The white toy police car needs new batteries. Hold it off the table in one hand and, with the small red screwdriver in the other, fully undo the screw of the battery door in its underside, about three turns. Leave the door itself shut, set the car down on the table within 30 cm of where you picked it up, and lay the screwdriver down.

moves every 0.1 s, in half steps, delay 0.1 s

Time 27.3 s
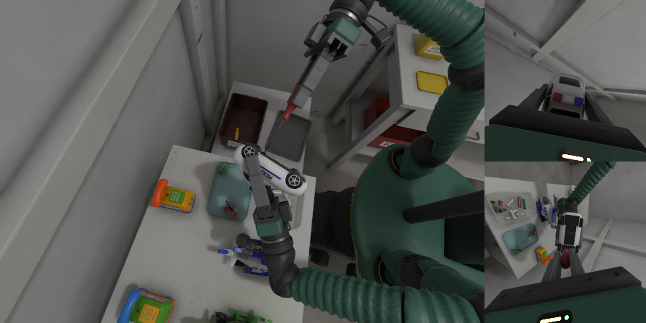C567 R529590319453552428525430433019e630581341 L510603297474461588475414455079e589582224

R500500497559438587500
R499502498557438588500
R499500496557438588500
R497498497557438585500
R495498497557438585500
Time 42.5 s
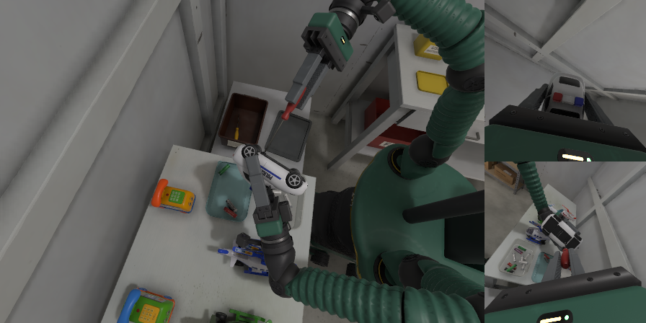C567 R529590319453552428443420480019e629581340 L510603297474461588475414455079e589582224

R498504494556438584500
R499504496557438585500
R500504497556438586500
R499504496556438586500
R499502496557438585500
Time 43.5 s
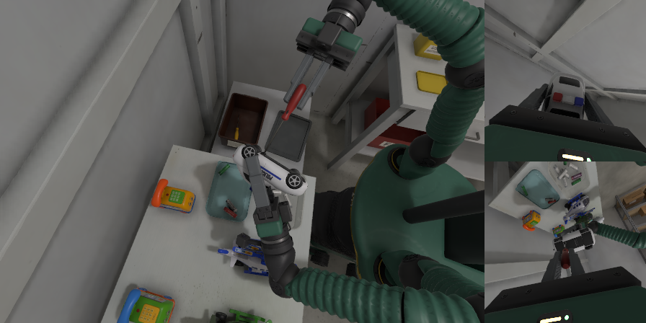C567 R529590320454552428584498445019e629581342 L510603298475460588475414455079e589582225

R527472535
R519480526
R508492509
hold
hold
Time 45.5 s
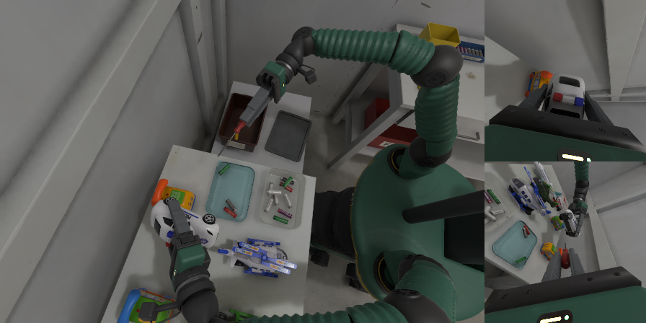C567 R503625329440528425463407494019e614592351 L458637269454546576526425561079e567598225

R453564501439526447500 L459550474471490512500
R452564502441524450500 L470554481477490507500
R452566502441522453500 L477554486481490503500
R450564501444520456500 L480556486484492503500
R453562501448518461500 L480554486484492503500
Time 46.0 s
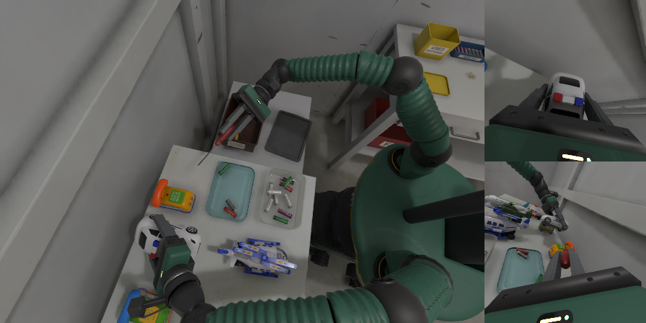C567 R489644329435517426430447549019e602606355 L447652262444558559525444579079e563602228

R455562499453516467500 L481554484484492503500
R456564501457512471500 L481552484481492503500
R463564503465510478500 L481550484481492503500
R471560504473508484500 L484546487481492503500
R484554500482506489500 L488536489480494504500
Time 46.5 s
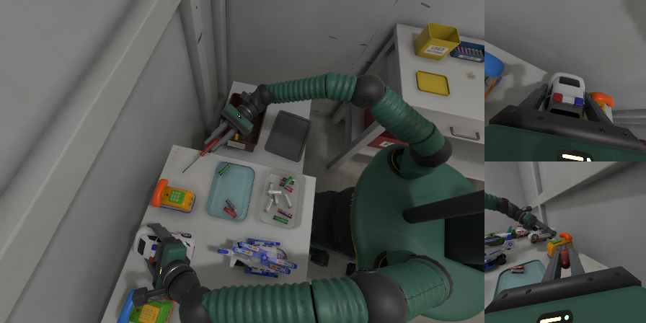C567 R477662329430508429428492569019e593625358 L441668258439565545520459589079e560606232

R494552500490504495500 L494528490478496505500
R498546501496502498500 L499518496478498505500
R503538503 L502512496477500504500
R504528502 L503508497475500505500
R503522500 L503508497477500507500
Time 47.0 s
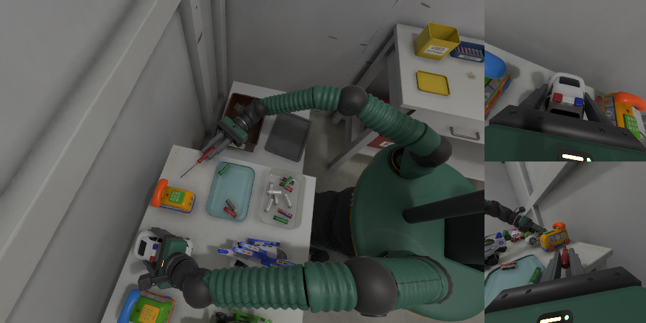C567 R475676329429506430430500571019e590634359 L439675256435570529520478596079e560606239

R503514500 L502508496478500505500
R503508500 L502508496480500504500
R503504500 L503506497481500503500
R503502500 L503504497486498502500
R503500500
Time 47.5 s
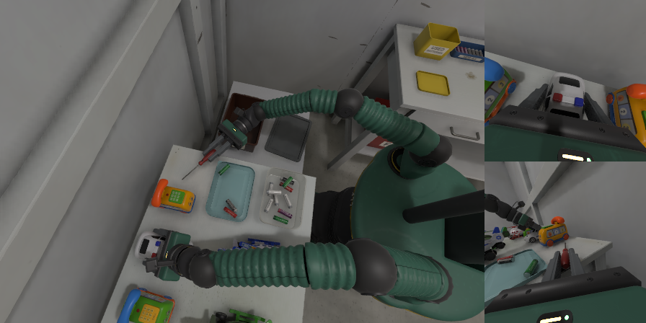C567 R475680329429506430429500571019e590637359 L439678255432572516521498598079e561606246

hold
hold
R503496500500500500512 L504500499500500500519
hold
L503500500
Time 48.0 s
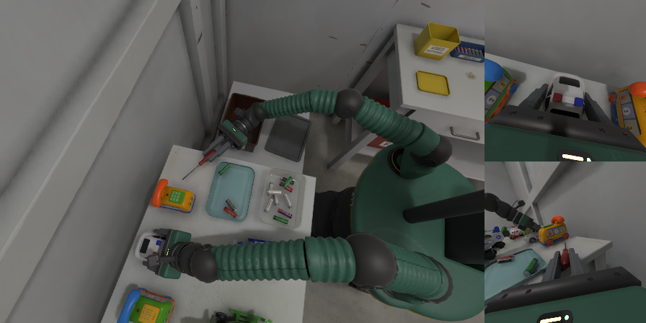C567 R475680329429506430430500571031e590637359 L439678255431571514520500598087e561606246

hold
R505494503 L504488499
R512488508 L509474498
R523480517 L516458497500502500506
R531474526500500500503e512470508 L521442497
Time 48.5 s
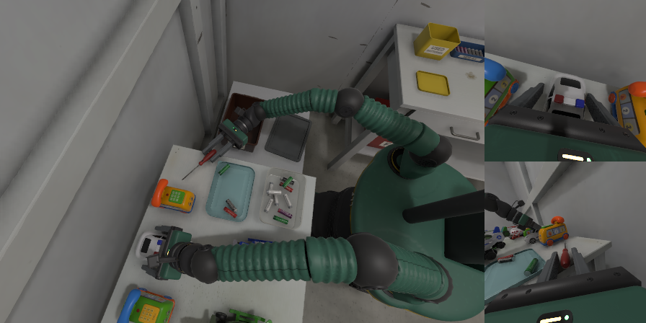C567 R477679330429506430430500571031e591634360 L440676254432572514520500598100e563603246

R538468536502500499510 L526430493
R545460543 L532422494
R550456546500500500509 L536414493
R552458548 L539414490
R547462542500498500505 L536422493502500499503
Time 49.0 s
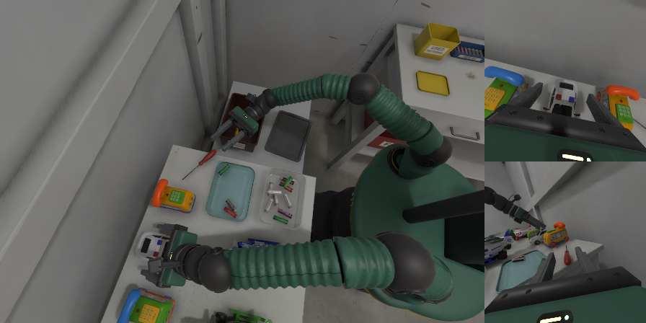C567 R488670341429507430430500572050e599621365 L448656252431571515521500598104e573592246

R537470534 L529440494
R524480522 L517462496
L507482499
R501496502 L503494500
hold
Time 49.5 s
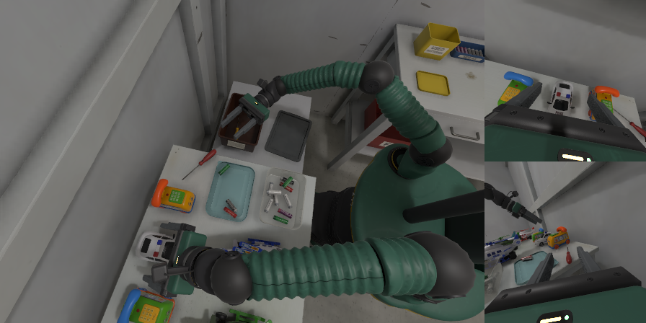C567 R494665347429507430430500571055e602617367 L453645251432572515521499598107e577589245

hold
hold
hold
hold
hold
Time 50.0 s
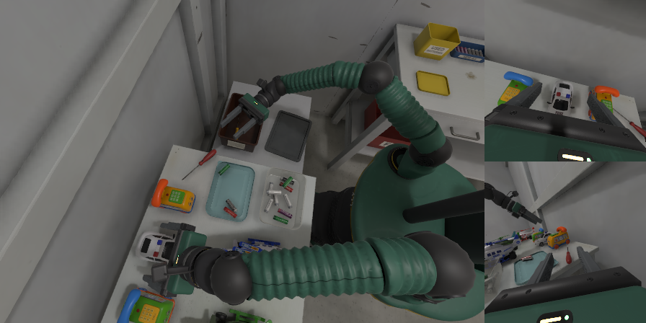C567 R494665347429507430429500571055e602617367 L453645251432572515521499598107e577589245

hold
hold
hold
hold
hold
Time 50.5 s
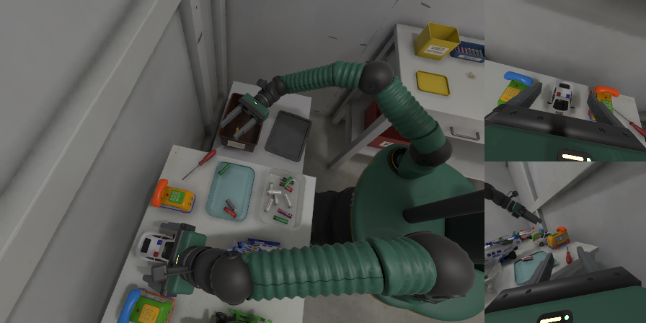C567 R494665347429507430429500571055e602617367 L453645251432572515521499598107e577589245

done
